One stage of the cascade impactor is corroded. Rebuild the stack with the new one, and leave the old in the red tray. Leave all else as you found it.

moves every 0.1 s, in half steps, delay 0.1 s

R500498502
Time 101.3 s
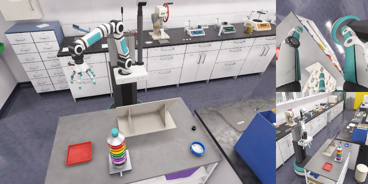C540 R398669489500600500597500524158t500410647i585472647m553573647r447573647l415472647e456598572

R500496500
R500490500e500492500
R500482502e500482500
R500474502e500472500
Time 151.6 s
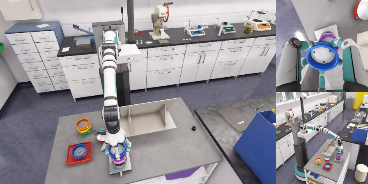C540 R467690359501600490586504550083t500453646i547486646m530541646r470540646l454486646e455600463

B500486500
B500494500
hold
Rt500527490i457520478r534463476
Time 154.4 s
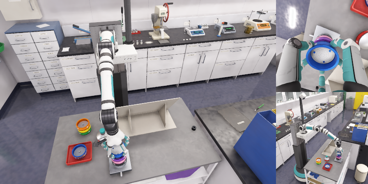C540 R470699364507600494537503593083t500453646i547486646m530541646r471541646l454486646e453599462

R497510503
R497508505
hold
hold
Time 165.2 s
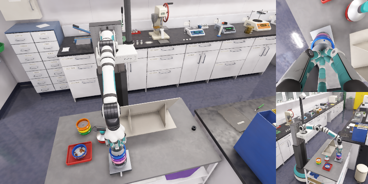C540 R470687364501600496586501551007t500489646i513496646m507511646r495509646l491497646e454595463

Rt499513492
Rt499513492
Rt499513492
Rt498513492
R497498505t498513492
R495498505t498513492
Rt498513492
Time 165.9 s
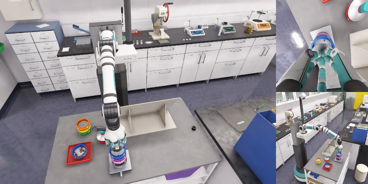C540 R470687364501600496586501551007t500489646i513496646m507511646r495509646l491497646e454595463

Rt498513492
Rt498513492i482506489
Rt498513492
R499504502t498513492
R498518500t498513491m489483487
R498530500t498513491r511487489
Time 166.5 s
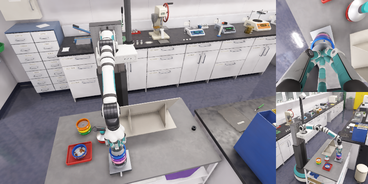C540 R470688364501600496586501551007t500489646i513496646m507511646r495509646l491497646e454596463

R498536500500502500500t498513492
R498534500t498513492
R499528502t498513492
R499520502t498513492
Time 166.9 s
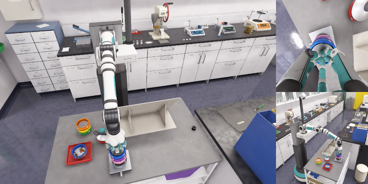C540 R470696364501600497587501550007t500489646i513496646m507511646r495509646l491497646e454603462

R499518504t498513492i482507488
R499512502t498513492
Rt498513492
Rt498513492
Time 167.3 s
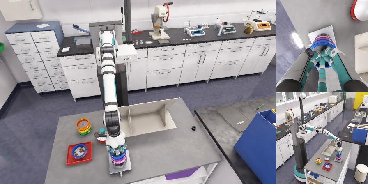C540 R470699364501600496587501550007t500489646i513496646m507511646r495509646l491497646e454605462

Rt498513492
Rt498513492
Rt499507496i490503495m494491494r506493495l507503495
R499496504t500501500i499500500m500499500r500499500l501500500
R497494505t500499500i501500500m500501500r500501500l499500500
R497490505m501500500r500501500
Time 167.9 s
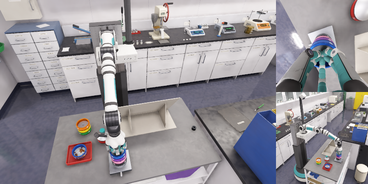C540 R470699364501600497587501550010t500488647i514496647m508512647r494510647l490497647e454605462

R497482503t500499499i501500499m500500499l500500499
R499470502m501500499r500501499l499500499
R497466505t500495500i505498500m503504500r497504500l494498500
R497466505t500491500i508497500m505506500r494507500l490497500
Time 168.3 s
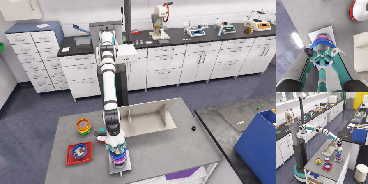C540 R470695364501600496587501550012t500487646i515496646m509512646r493511646l489497646e454600463

R499470502t500489500i510496500m506509500r492509500l488496500
R499478502t500488500i511496500m507510500r492510500l487495500
R499484502t500488500i512496500m507510500r492510500l488496500
R499488502t500488501i512496501m508510501r492510501l488496501
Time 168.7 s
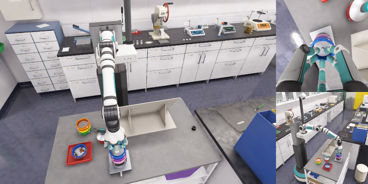C540 R470689364501600496587501550036t500474646i525492646m515522646r486521646l476492646e454597463

Rt500488501i512496501m508510501r492510501l488496501
Rt500489500i512496500m507510500r493510500l488496500
Rt500489500i512496500m507510500r493510500l488496500
Rt500489500i512496500m507510500r493510500l488496500
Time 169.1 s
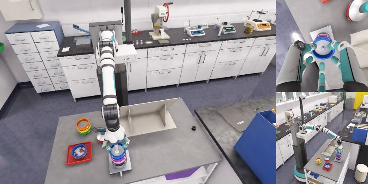C540 R470688364501600496587501550065t500460647i539487647m524533647r477532647l462488647e454597463

Rt500488500i511496500m507510500r493510500l488496500
Rt500488500i511496500m507510500r493510500l489496500
Rt500488500i511496500m507510500r493510500l489496500
Rm505507500r494507500l492497500
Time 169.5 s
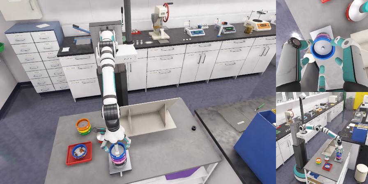C540 R470689364501600497587501550093t500445647i552483647m532544647r469544647l449483647e454597463

Ri504499500m503503500
hold
R492496510t500497500i502499500m502502500r498503500l497499500
R481496521500502500500t500494500i506498500m504505500r497505500l494498500
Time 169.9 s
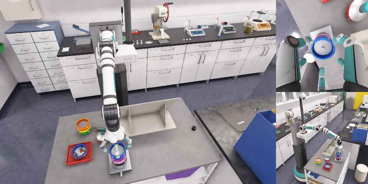C540 R470689364501600497587501550106t500439647i558481647m536549647r464549647l443481647e454595463

R462494536500504500500t500491500i509497500m505508500r495508500l491497500
R441494552500508500500t500490500i511497500m506509500r494509500l489497500
R427492565500510500500t500489500i511497500m507509500r493509500l489496500
R422492575500510500500t500489500i511497500m507509500r493509500l489496500
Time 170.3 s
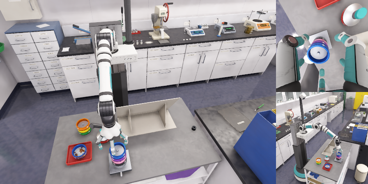C540 R460688372501600496589501546126t500429647i567478647m541557647r459557647l433478647e449578467

R418494578502508500500t500491500l492497500
R416498576502510500500m503504499r497504499
R416504576502510500500t500499499
R418508578500510500500
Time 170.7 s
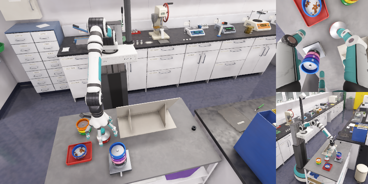C540 R442688389501600496592501539145t500418647i576476647m547565647r453565647l424475647e440564474

R418512576500510500500
R418516576502510500500
R420522575502510500500
R422526575500510502500
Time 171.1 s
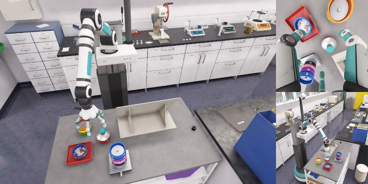C540 R425691405501600497595500532146t500419646i576475647m548565646r452565646l423475647e431556480

R423530572500510502500
R427534570500508500500
R434536559500508500500
R450536547500508502500
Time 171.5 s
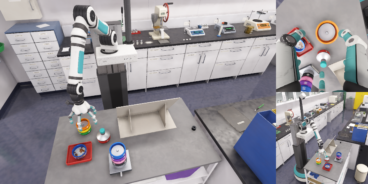C540 R408698420501600496597500526146t500419646i576475647m548565646r452565646l423475647e422555483

R467534533
R484526518
R494516508500502500500
R499506504
